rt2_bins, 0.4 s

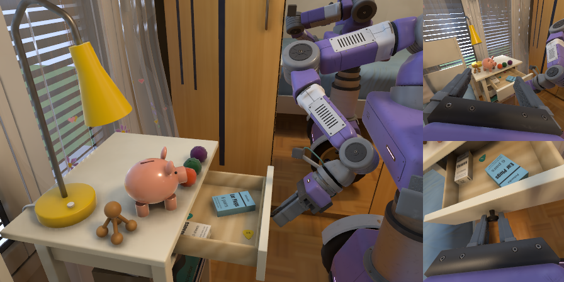R 364 142 24, 68 19 -71, 0 -97 -26, 23. L 220 371 284, 89 -45 -7, -45 -83 -33, 94. Camera 393 712 516, 20 -86 -46, -97 -22 -2

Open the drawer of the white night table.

0 128 128 128 128 128 128 151 128 128 128 128 128 128 0
